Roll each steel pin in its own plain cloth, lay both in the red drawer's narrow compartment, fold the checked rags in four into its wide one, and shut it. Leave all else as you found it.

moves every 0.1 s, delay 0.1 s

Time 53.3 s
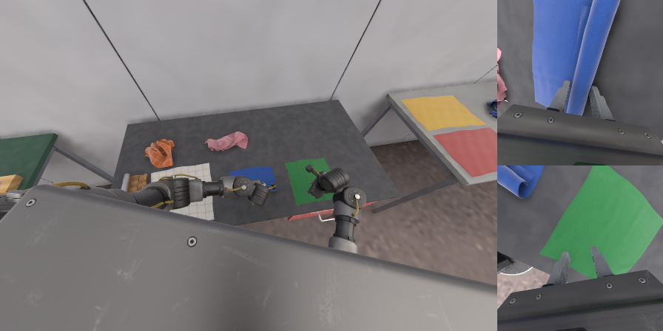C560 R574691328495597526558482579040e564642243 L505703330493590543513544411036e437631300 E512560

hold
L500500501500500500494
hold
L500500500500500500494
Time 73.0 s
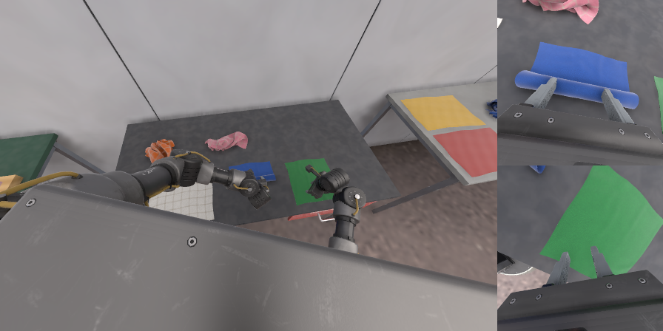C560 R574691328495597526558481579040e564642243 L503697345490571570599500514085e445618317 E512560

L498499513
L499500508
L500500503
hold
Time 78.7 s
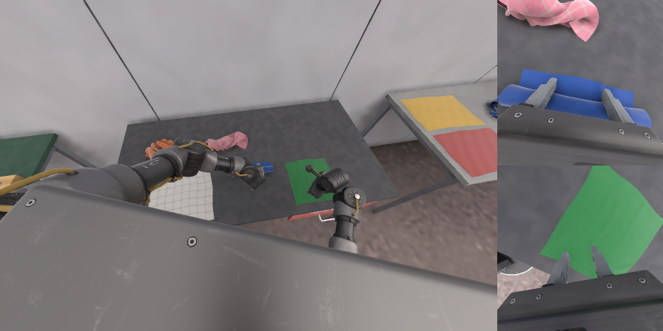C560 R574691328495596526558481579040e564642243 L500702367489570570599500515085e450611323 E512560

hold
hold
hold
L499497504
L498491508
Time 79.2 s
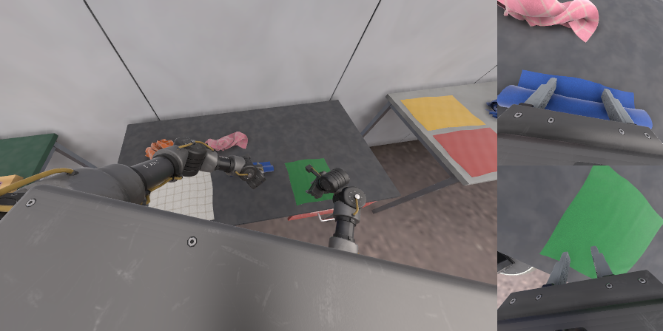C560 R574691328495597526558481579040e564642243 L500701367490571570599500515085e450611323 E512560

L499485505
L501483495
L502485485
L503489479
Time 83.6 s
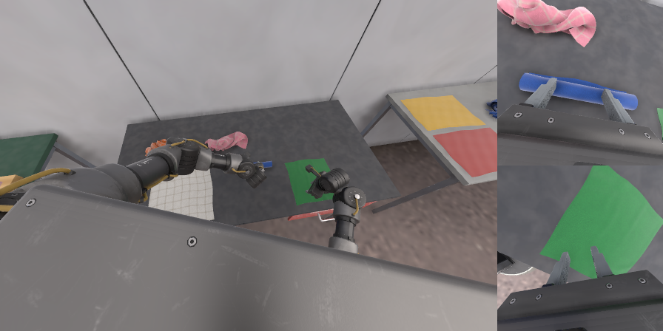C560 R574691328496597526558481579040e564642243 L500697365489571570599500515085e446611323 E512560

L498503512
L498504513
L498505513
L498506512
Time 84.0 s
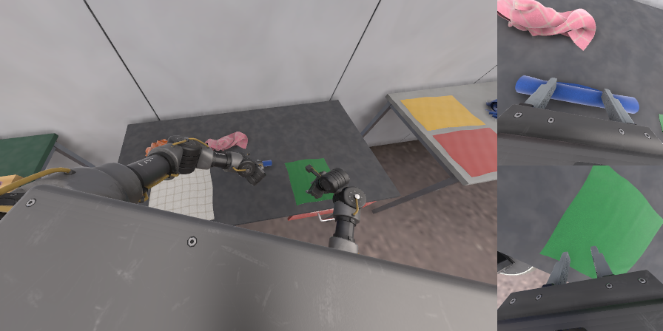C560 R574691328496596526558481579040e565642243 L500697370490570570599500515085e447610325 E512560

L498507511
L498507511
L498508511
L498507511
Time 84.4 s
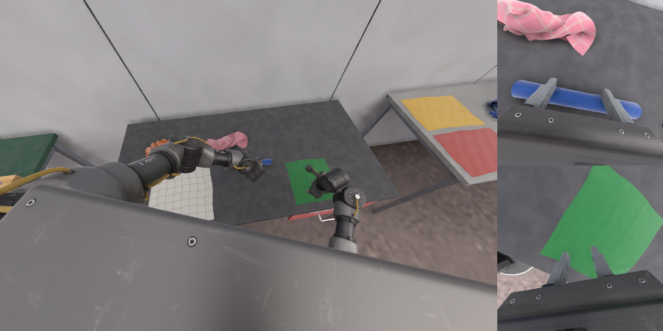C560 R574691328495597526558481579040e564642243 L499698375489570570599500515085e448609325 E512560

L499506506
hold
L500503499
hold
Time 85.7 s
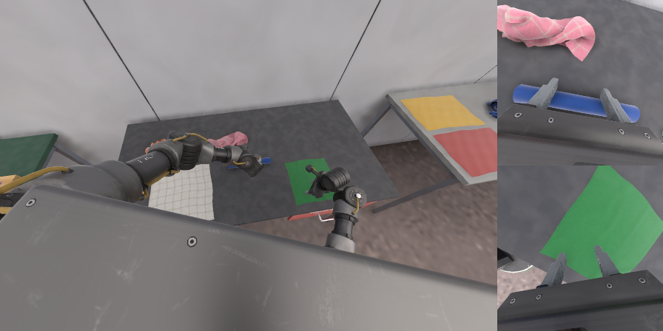C560 R573691329490597523550485585060e559641250 L498695377490572568599501514080e445607327 E512560

R488505512497483506500 L490492490496499499500
R487505513497483506510 L489491488496499500496
R486505514497484507500 L487492487497499500500
R486505515497484506510 L486492486497499500500
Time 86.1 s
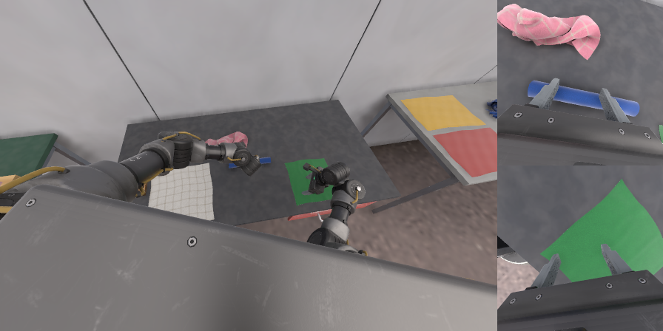C560 R569693333477596516530492595080e558636261 L494692373489576564599500516076e438608326 E512560

R486505515498484506500 L484493486496499499500e478503498
R488505514498483506510 L482493485496499499496
R489504512497483506500 L481493487497500499500
R490503510497484506510 L480494487497500500500
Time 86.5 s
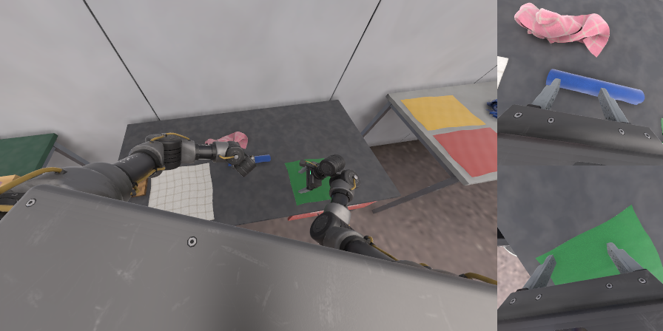C560 R563695339466594506509497600100e565631272 L488689367490579560599500517072e428609325 E512560

R492502507498484506500 L479495488496499500500
R494501504498485506500 L478497488496499500496
R498500501499490504500 L476498489495499499500
L474498490495500499500
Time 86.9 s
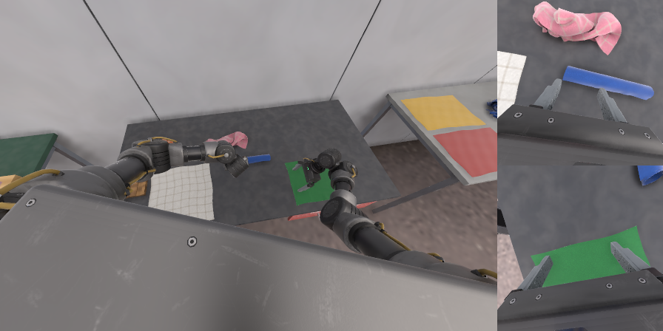C560 R560696342459591495488500599110e571626280 L480687363490582557599500517068e419612321 E512560

L470499489494500499500
R500499500500500500500 L467499488494500499496
L462499488493499499500
L459499488493499499500
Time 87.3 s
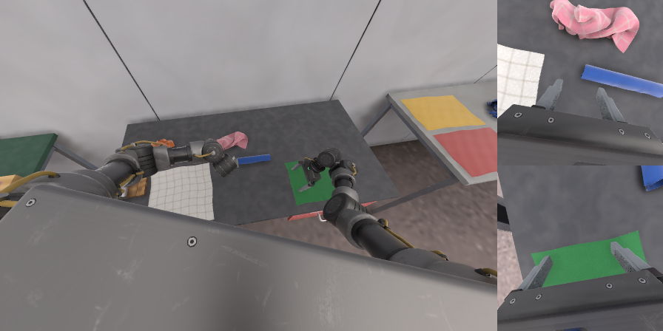C560 R560696342458591494486500599110e572625281 L468686358491586550599500517064e407612317 E512560

L456499488493500499500
L454499487494500499496e459484489
L451499486494500499500e457480488
L449499486494500499500
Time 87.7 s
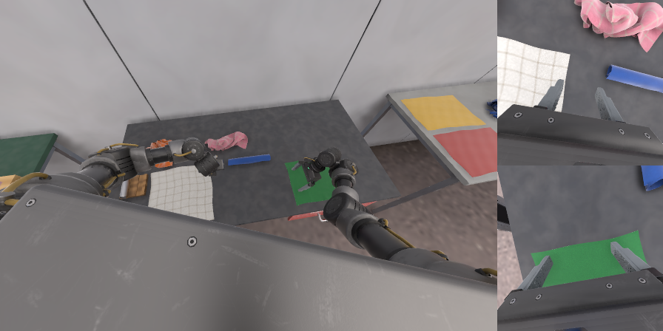C560 R560696342458591494486500599110e572625280 L450686353492590542598500517060e391607312 E512560

L448500486493500499500
L447499486493500499496
L447499486493500499500
L446499486494500499500
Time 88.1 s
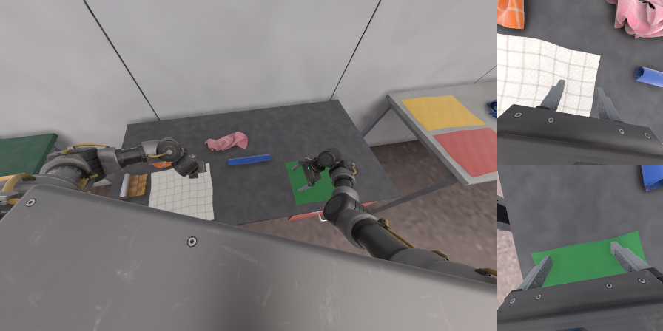C560 R561696342458591494486500599110e572626280 L430686348494594534598500517056e375598305 E512560

L446499486494500499500
L446499487494500499496
L447499488493500499500e472471483
L449500488493500499500
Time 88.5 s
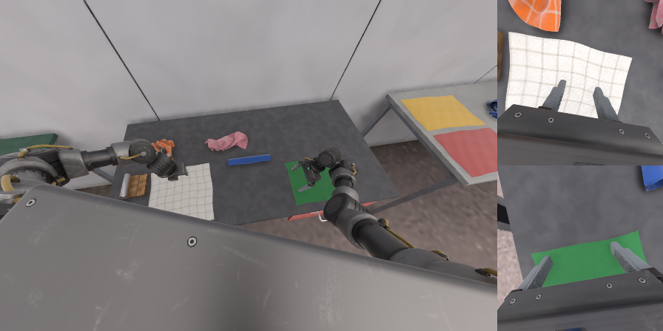C560 R561696342458591494486500599110e572626281 L409686343495596526598501517052e362588297 E512560

L451499489494500499500
L453500489494500498500
R500500500 L453500490494500499500
R500501500 L455500492495500499497
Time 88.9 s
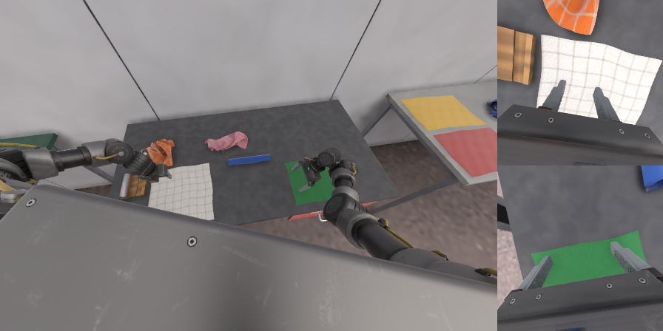C560 R560696342458591494486500599110e572625280 L390685339497598518599500517052e355579291 E512560

R500502500 L456501493496500499500
R501503500 L457501494496500499500
R500504500 L457502495496500500500
R500505500 L457503496496500500500
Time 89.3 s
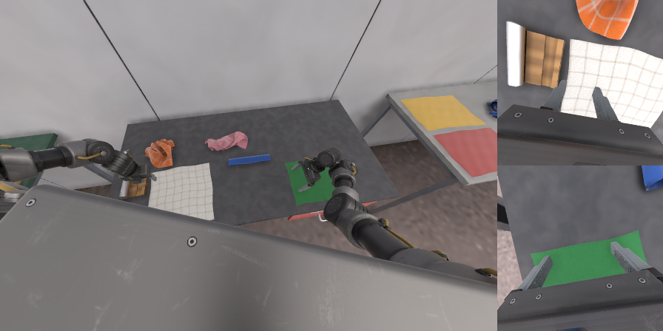C560 R561697342458591494486500599110e573626280 L373686336498599512599500517049e352574288 E512560

R500506500 L456503497496499499500
R501507501 L456503498495499499500
R501507501 L457503499495500500500
R501507501 L458504500496500500500
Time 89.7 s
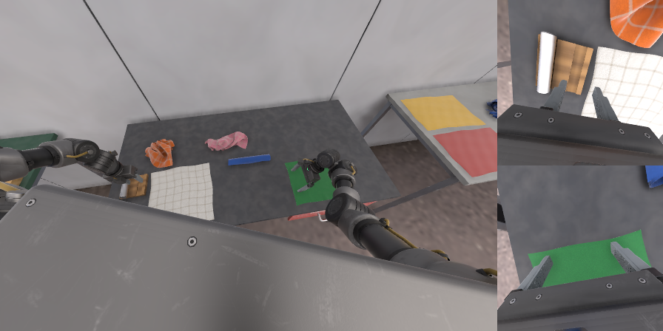C560 R561699342458591494486500599110e574625281 L356687335499600506598500518049e352574288 E512560

R501507501 L459505500496500499500
R500507500 L460504500496500499500
L474502500
R500502500 L488501500
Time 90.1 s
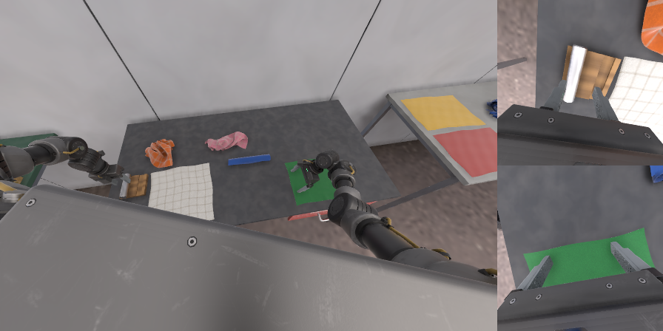C560 R561702342458591494486500599110e575625281 L341689335500600500598499517049e355578291 E512560

L499500500500500501500
hold
hold
L500500500
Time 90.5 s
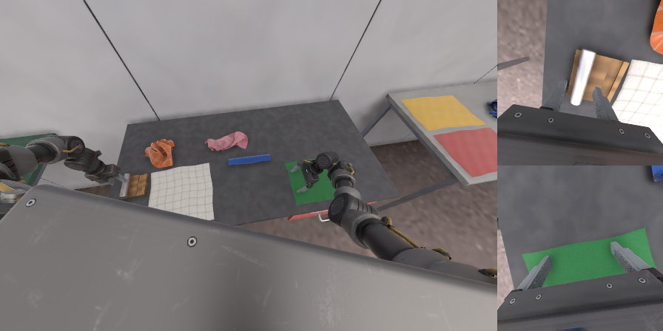C560 R561702342458591494486500599110e575625281 L339689335500600500598500517049e355578291 E512560

L500503500
R500502500 L500509500
R500503500 L501513500
R500503500 L501513500
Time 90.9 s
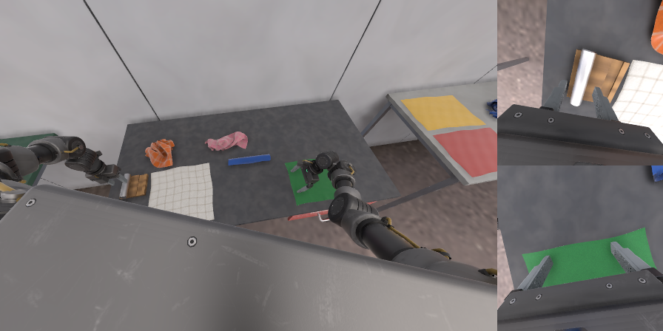C560 R561703342458591494486500599110e576625281 L339691335500600500598500518049e356581292 E512560

R500503500 L501513500
R500503500 L501512500
R500503500 L500511500
R500503500 L500510500
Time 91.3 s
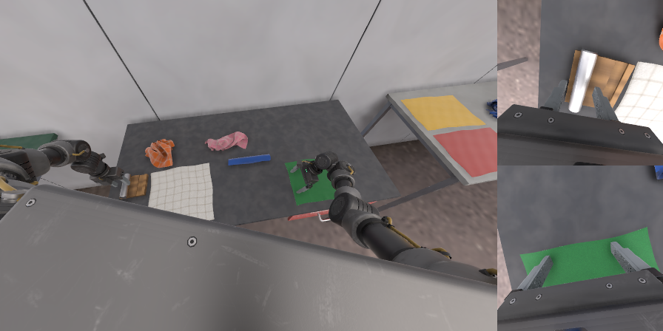C560 R561704342458591494486500599110e576625281 L340696335500600500598500517049e359585294 E512560

R500503499 L500510500
R501503500 L501509500
R501503500 L500507499
hold
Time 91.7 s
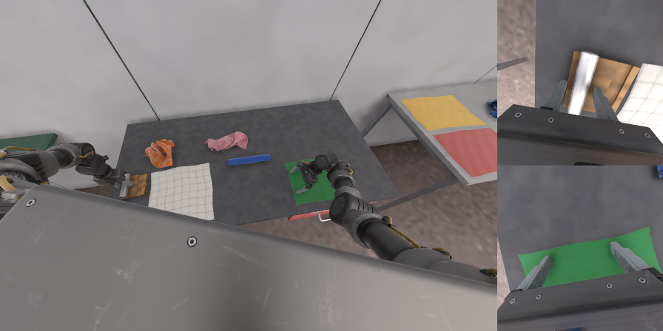C560 R561705342458591494486500599110e576624281 L340700335500600500598500517049e361588295 E512560

R500502499 L500501500
hold
hold
hold
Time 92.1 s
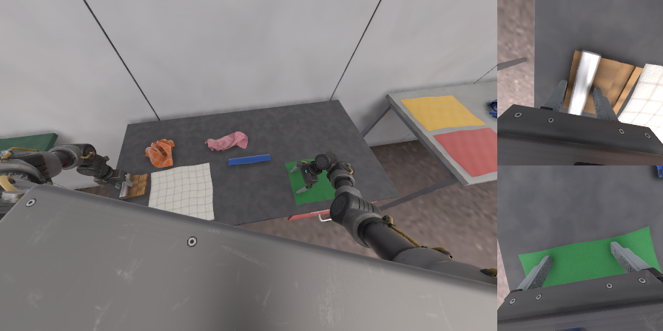C560 R561705342458591494486500599110e576624281 L340701335500600500598500518049e361588295 E512560

hold
L501500500500500500460
L501500500500500500460
L500500500500500500460
L500499500500500500460
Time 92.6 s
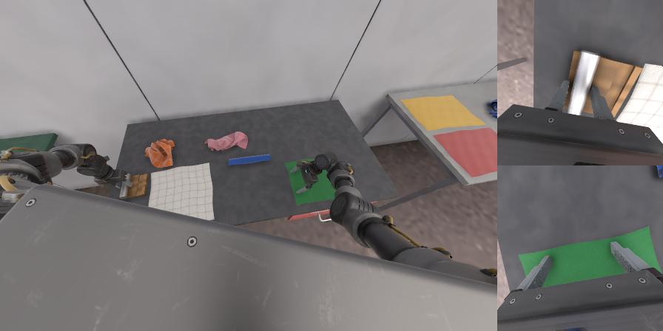C560 R561705342458591494486500599110e576624281 L340701335500600500598500517030e361588295 E512560

hold
hold
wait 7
Re509494505
Re516489509
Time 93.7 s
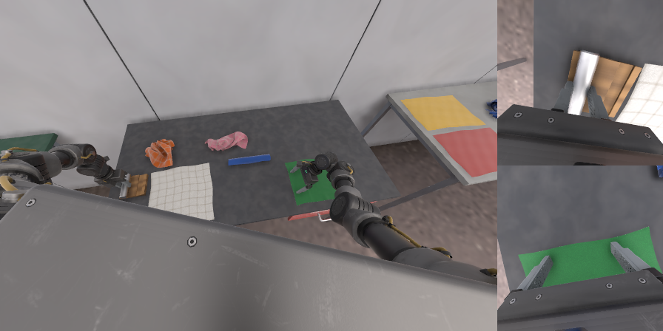C560 R561705342458591494486500599110e577624282 L340701335500600500598500517029e361588295 E512560

Re518487512
Re515487511 L500499501
Re513487512
Re511486512
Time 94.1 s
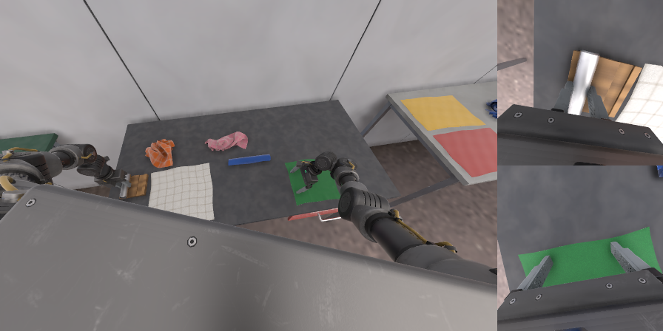C560 R561705342458591494486500599110e584619286 L340701335500600500598500517029e362589296 E512560

Re508486513
Re505488511 L500497500
R498502499 L500494500
R495501498 L500491500
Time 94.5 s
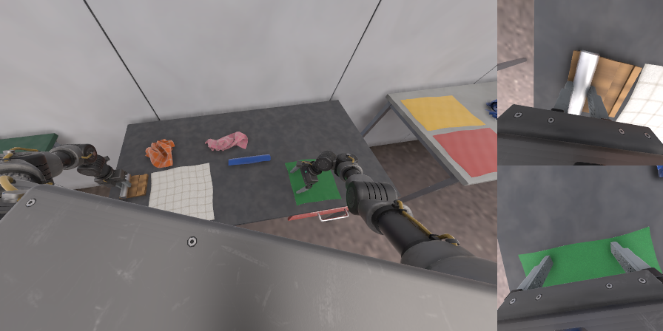C560 R561705342458591494486500599110e586615290 L340701335500600500598500517029e361588295 E512560

R492501497 L501489500
R491501496 L501488500
R489501495500500502500 L501487500
R486501495 L501488500
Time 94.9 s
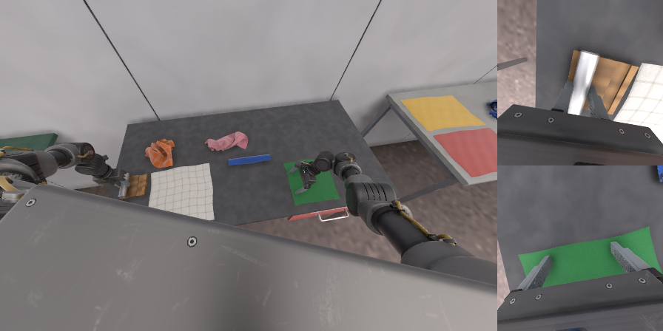C560 R558705342458591494486500599110e585617288 L340698335500600500598500517029e359585294 E512560

R483501495499500503500 L502490499
R481501495499500503500 L502491499e494491499
R479501494500500504500 L503492499e495491499
R477501492500500503500 L504492499e495492499
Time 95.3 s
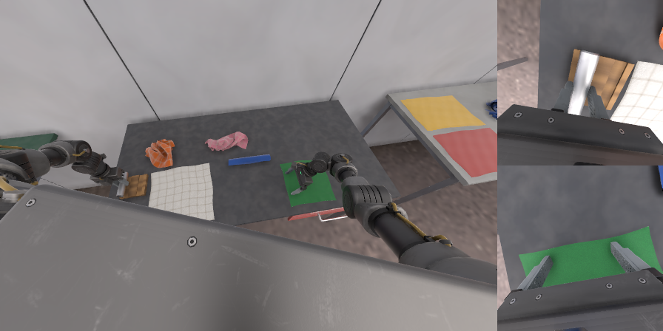C560 R552705340455589494486500599110e583619286 L340695335500600500598500517029e358582293 E512560

R475501492499500503500 L504491497
R473501492499500503500 L504491497
R470501491500499504500 L506492497
R469501490500500503500 L506493497
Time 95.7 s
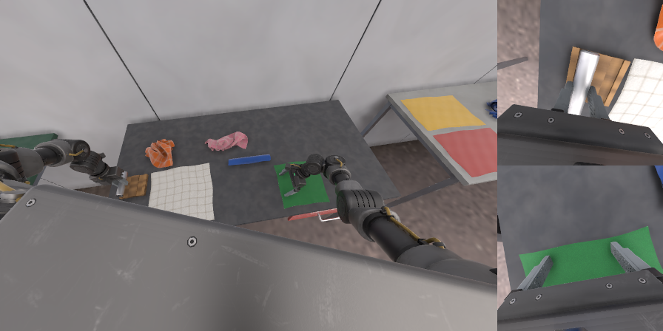C560 R542705338452587493486500599110e578622284 L342693334500600500598500517029e356579291 E512560

R466501490499500503500 L506493496
R464501489499500503500 L506493496
R462501488500500503500 L507494496
R459501487500500503500 L507494496
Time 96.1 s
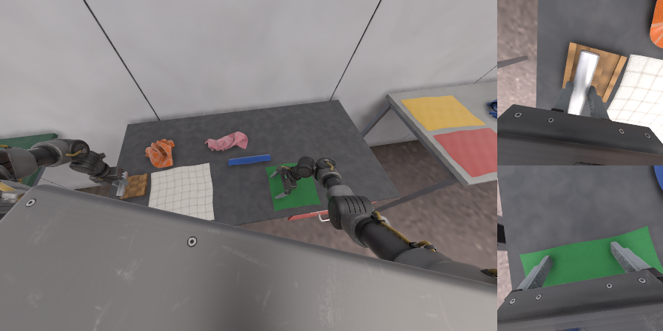C560 R529705334448585493486500599110e571626280 L344691333500600500598500518029e354577290 E512560

R457501488499500503500 L508495495
R455501488499500504500 L508495495
R453501487 L509496495
R457501487500500503500 L508496496
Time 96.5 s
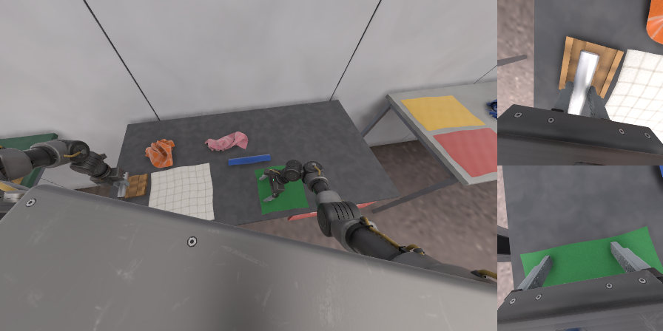C560 R513705330445583492486500599110e563629276 L347690331500600500598500517029e353576288 E512560

R472501491 L505496497
hold
hold
hold
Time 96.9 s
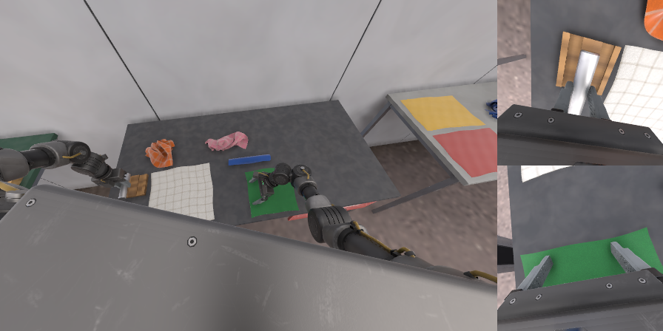C560 R504705327443582492486500599110e559630275 L348690330500600500598500517029e353575288 E512560

hold
hold
L501498499
hold
hold
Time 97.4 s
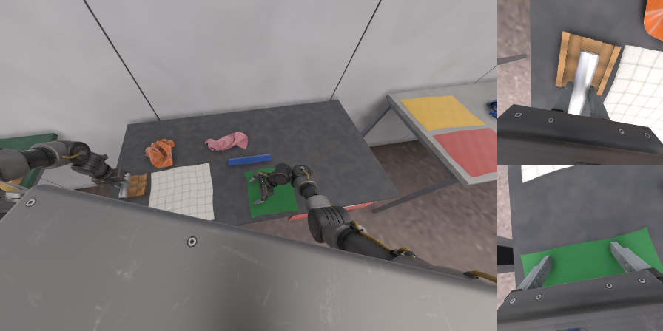C560 R504705327443582492486500599110e559630274 L348690330500600500598500517029e353575288 E512560

hold
R502496499 L516497495500505500500
R505492498 L531497491500510500500
R508488498 L541497488500513500500
R510488497 L542496489500513500500
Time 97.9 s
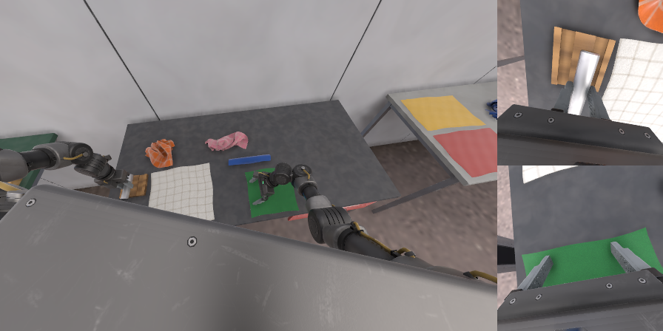C560 R505703327443582492486500599110e560631273 L356690328500600500600500509029e352574286 E512560

R511489498 L543497489500513500500
R512491498500500500493 L543498491500512500500
R515494498500500497500 L544499493499513500500
R519496497500500494487 L544498495499514499500
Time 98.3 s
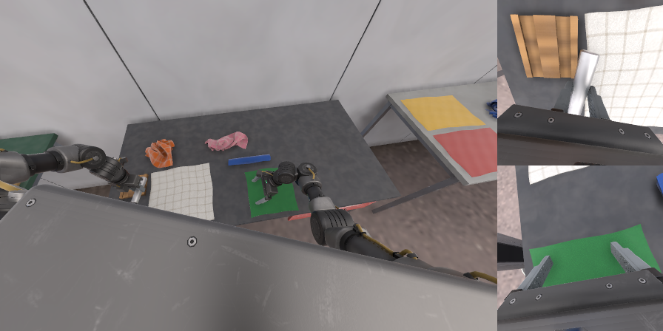C560 R509699326444582492486500599103e562631272 L372690324499600500600501492029e352576287 E512560

R524497496501500492500e505503495 L546498496500514499500
R529497496501500492492 L546498496500514500500
R533497496501500492500e525500499 L548498496500514500500e512515515
R537497495501499492493e543495505 L548498497500514500500e514516517
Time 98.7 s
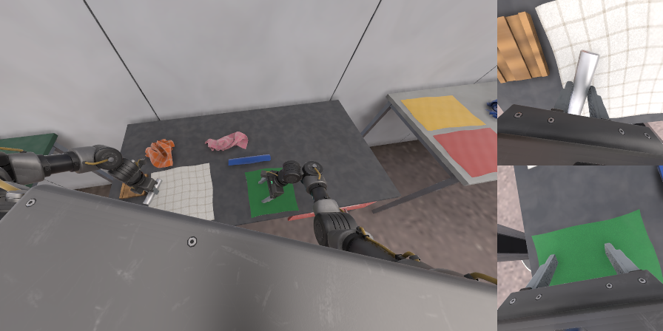C560 R518698325452588494487500599088e567632270 L389690323499600500596501473029e356581291 E512560

R540498494501499492500e552491506 L549498498500514500500e517517517
R543498493501500492493e550488505 L549498498500514500500e519520518
R544498493501500492500e546488502 L549498499500514499500e522521519
R545497493501500492492e542487501 L549499498500514499500e525522521
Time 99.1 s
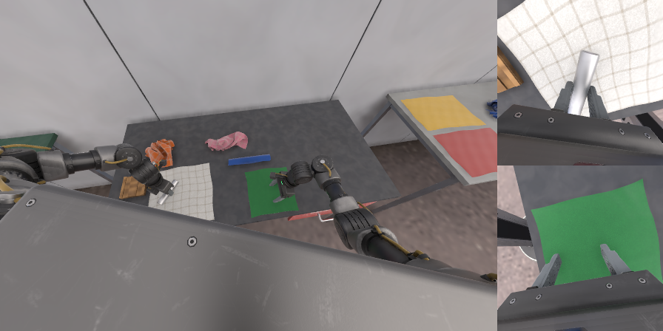C560 R533697323463593495486500599074e586629271 L407690322499600500590501456029e363588298 E512560

R544497493501499493500e538487500 L549499499500514500500e528522522
R545498493501499493493e537485499 L549500499500514500500e532522523
R545498494501500492500e536484500 L550499500500514500500e534521523
R544498494501500492493e535481501 L551499500500514500500e537520523
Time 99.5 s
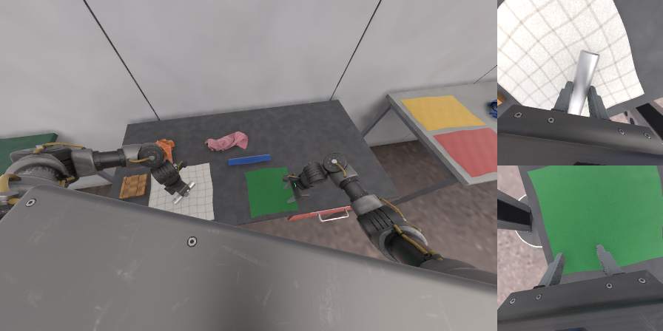C560 R551696320472596496485499599059e601623271 L426691322500600500580500439029e375597306 E512560

R541498494501500492500e533480502 L551499500500514500500e539519523
R539499494501500492493e531479502 L550500500500514500500e542514525
R536499495501500492500e526481502 L550500500500514499500e544507529
R532499496501500492492e521483502 L549499500500514500500e545501530
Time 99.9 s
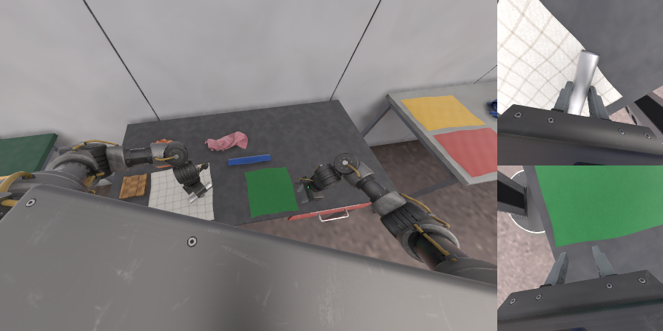C560 R566695318483599498486500599045e613616271 L446692322499600500567500425029e391603316 E512560

R528499496501500492500e516484504 L549499500500514500500e548497530
R523499497501500492493e512485505 L548499500500514500500e549498525
R517499498501500492500e508489507 L547499500500514500500e549498521
R511499498501500492500e503493507 L548499500500513500500e550497520
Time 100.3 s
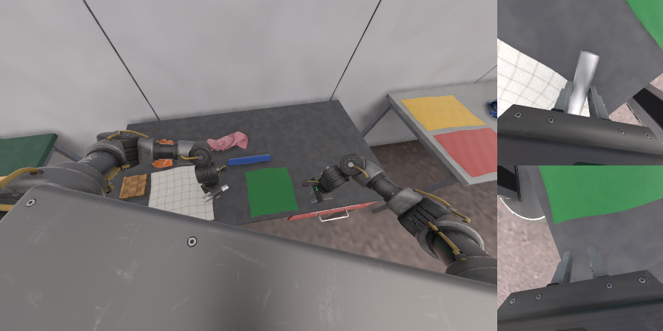C560 R577695317494600499486500599030e618610272 L464693322499600500551500414029e410603326 E512560

R506499499 L548500501500511500500e551497516
L551500501500509499500e552500510
L553500500500508499500e553502505
L556500499500507500500e555503502
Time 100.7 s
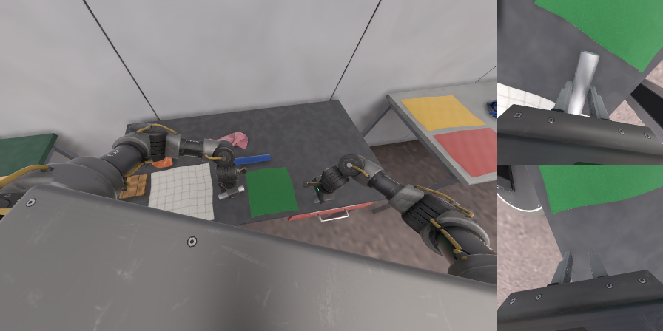C560 R579695317500600500486500599030e618609273 L483693322500600500538500408029e430603330 E512560

L557500500500507500500e557501499
L557500501500507500500e557500496
L554501501501507499500e554498493
L550502501501507499500e551497491
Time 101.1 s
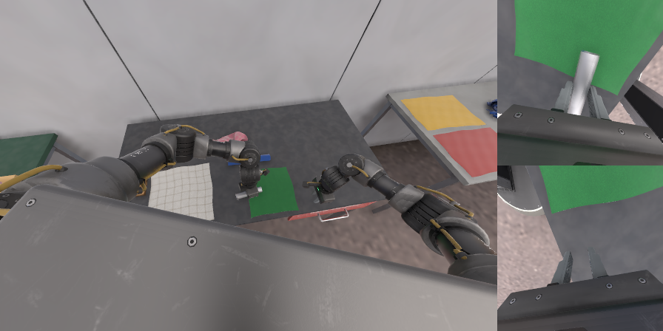C560 R579695317500600500486500599030e618609274 L505695322499600499529499404029e452603328 E512560

L545502501500507499500e547497489
L539502501500507500500e543496488
L531503501500507500500e534496489
L523504501501507500500e526497491
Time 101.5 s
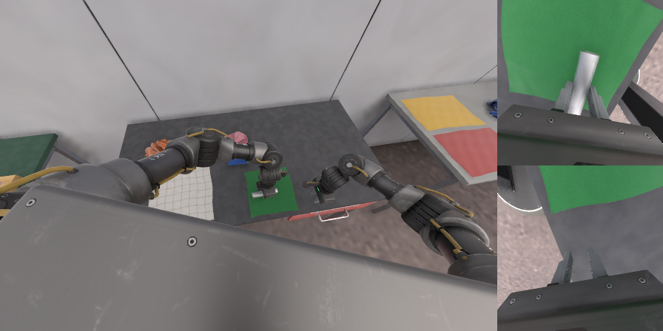C560 R579695317500600500486500599030e618609274 L522697323499600499520499402029e469602324 E512560

L515505501e517501491
L509507501
L504510501
L503510501
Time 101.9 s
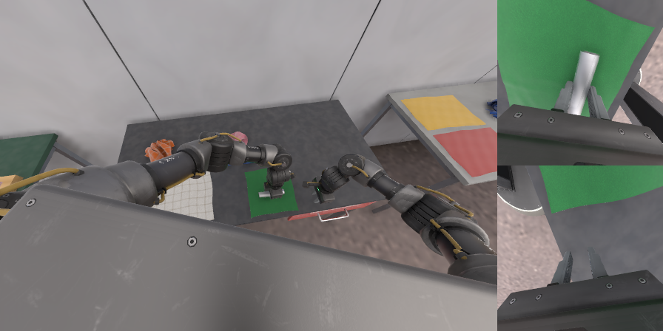C560 R579695317500600500486500599030e618609274 L528700323499600500515500401029e474603320 E512560

L502506500
hold
hold
hold
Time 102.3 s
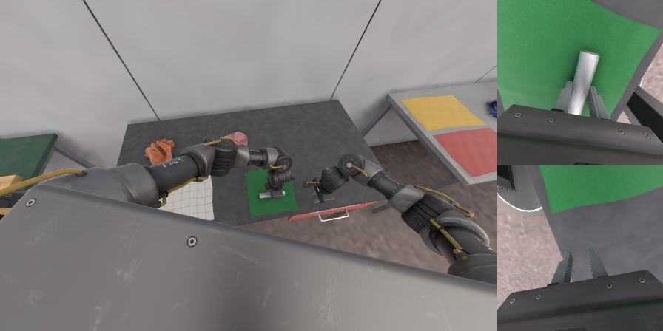C560 R579695317500600500486500599030e618609274 L528703323499600500515500401029e476604319 E512560

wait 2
L499498499
R499499499
hold
L500498500
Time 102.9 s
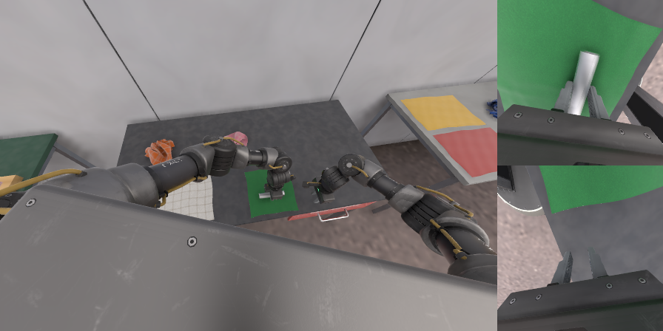C560 R578695317500600500486500599030e618609274 L528703323499600500515500401029e475604319 E512560

R500500499
hold
L500498499
L500499499
L500500499
L500501500
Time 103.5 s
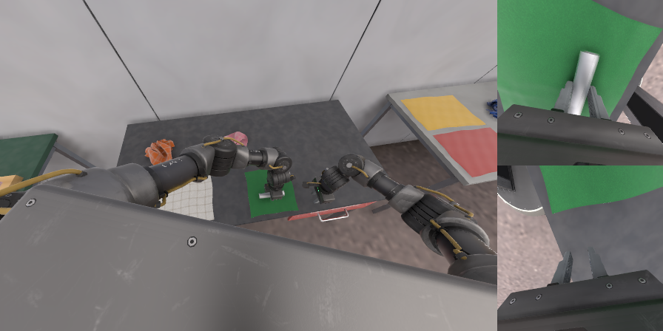C560 R579695317500600500486500599030e618609274 L528703323499600500515500401029e475604318 E512560

hold
hold
hold
hold
hold
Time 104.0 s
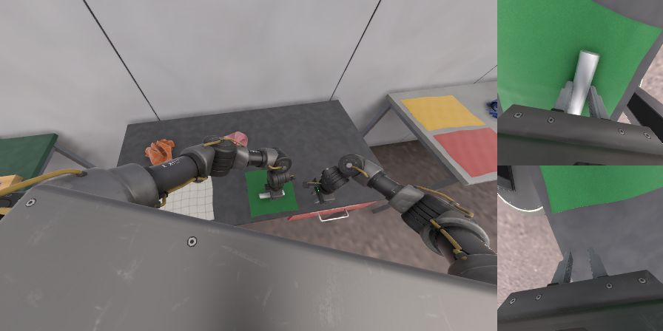C560 R579695317500600500486500599030e618609274 L528704324500600500515500401029e475604319 E512560

L499502500500500500515
hold
L499501500500500501516
hold
hold
